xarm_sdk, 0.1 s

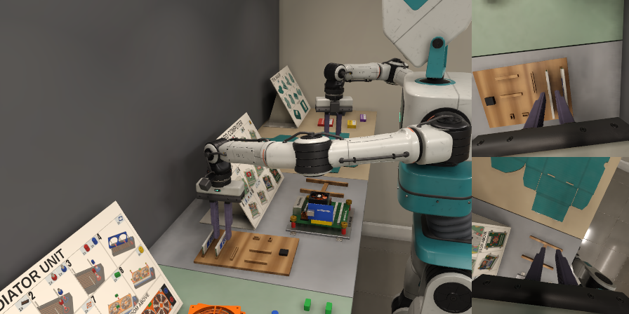R 370 -310 168, 0 0 -100, -97 -23 0, 26. L 609 245 49, 0 0 -100, 100 4 0, 24. Base. Camera 190 1304 722, 31 -88 -36, -95 -32 -3
right.set_servo_cartesian([369.9, -310.1, 168.0, 180.0, 0.0, -76.8])
right.set_gripper_position(175)
left.set_servo_cartesian([609.2, 245.5, 49.2, -179.9, 0.1, 92.5])
left.set_gripper_position(162)
base.move(0.0, 0.0, 0.0)

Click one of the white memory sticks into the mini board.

right.set_servo_cartesian([369.8, -310.2, 168.1, 180.0, 0.0, -76.8])
right.set_gripper_position(173)
left.set_servo_cartesian([609.1, 245.5, 41.2, -180.0, 0.1, 92.5])
base.move(0.2, 0.0, 0.0)
